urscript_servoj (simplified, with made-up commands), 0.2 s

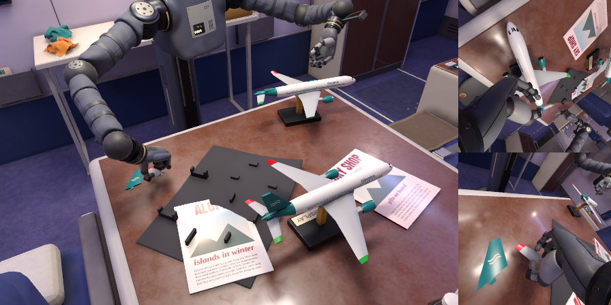R joints 56 70 -68 64 120 -92 -116, 437 -488 752, 0 3 -100, -24 97 2, 12, tips 17 28 107, 18 64 108, 6 45 64, -10 42 58, -22 41 52. L joints 53 49 -40 94 105 -79 112, 545 144 946, -9 -99 -8, -23 -6 97, 16, tips 15 -32 124, 24 -62 125, 6 -62 126, -10 -41 66, -21 -39 59. Torso joints 586. Base. Camera 1184 -828 1444, -59 51 -62, 69 72 -7
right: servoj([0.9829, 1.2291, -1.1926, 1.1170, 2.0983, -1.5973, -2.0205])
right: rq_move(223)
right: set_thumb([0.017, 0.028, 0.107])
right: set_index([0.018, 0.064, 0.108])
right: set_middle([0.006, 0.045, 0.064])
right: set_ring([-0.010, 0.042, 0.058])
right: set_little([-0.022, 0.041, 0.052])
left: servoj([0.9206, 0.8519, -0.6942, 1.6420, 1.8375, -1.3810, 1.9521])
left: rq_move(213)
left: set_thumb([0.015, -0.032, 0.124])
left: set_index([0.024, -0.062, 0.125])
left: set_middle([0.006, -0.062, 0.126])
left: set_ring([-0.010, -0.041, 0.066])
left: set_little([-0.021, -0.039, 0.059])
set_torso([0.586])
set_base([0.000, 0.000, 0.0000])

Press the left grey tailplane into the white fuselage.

right: servoj([0.9894, 1.2321, -1.1881, 1.1207, 2.0975, -1.6076, -2.0124])
right: rq_move(255)
right: set_thumb([0.017, 0.030, 0.105])
right: set_index([0.018, 0.059, 0.106])
right: set_little([-0.021, 0.040, 0.053])
left: set_middle([0.006, -0.063, 0.125])
left: set_ring([-0.010, -0.041, 0.065])
left: set_little([-0.022, -0.039, 0.059])
